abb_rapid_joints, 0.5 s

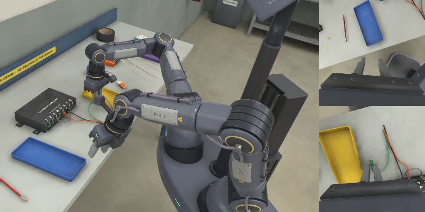R joints -85 -53 -83 103 -69 93 -118, 333 -460 49, -5 6 -100, 79 61 0, 11. L joints -26 29 21 98 -35 52 -7, 435 -64 163, 29 -21 -93, -91 -37 -20, 39. Torso joints 480. Camera 626 579 854, -40 -70 -59, -91 39 16
T_ROB_R: MoveAbsJ [-84.7,-53.2,-83.3,103.2,-68.8,92.8,-118.1], vmax, fine, tool0;
T_ROB_R: g_MoveTo 10.9;
T_ROB_L: MoveAbsJ [-26.1,29.4,20.6,98.0,-35.1,51.7,-7.5], vmax, fine, tool0;
T_ROB_L: g_MoveTo 38.5;
Set_torso [479.9];

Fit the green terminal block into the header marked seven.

T_ROB_R: MoveAbsJ [-81.8,-47.4,-83.2,109.7,-71.4,81.5,-78.1], vmax, fine, tool0;
T_ROB_R: g_MoveTo 0.0;
T_ROB_L: MoveAbsJ [-26.1,29.5,20.6,98.0,-35.1,51.6,-7.4], vmax, fine, tool0;
